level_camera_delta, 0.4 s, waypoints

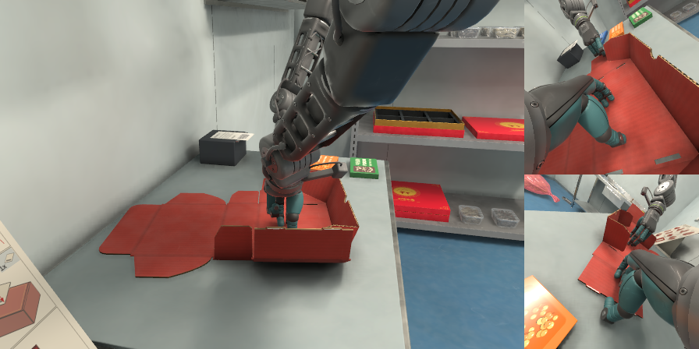R 79 397 982, 0 99 -12, -2 -12 -99, 27, tips 16 18 106, 16 77 107, 6 44 74, -10 40 66. L 48 380 701, 0 100 0, 8 0 -100, 69, tips 16 -3 124, 24 -90 125, 6 -83 124, -10 -40 65. Base. Camera 1254, 0 35 94, 100 0 0

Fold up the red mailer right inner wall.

R500500494500500500501t500500501i500499500m500500500r500500500 L501515495500501501485t499495500i499504501m500496501r500500499 B500500500
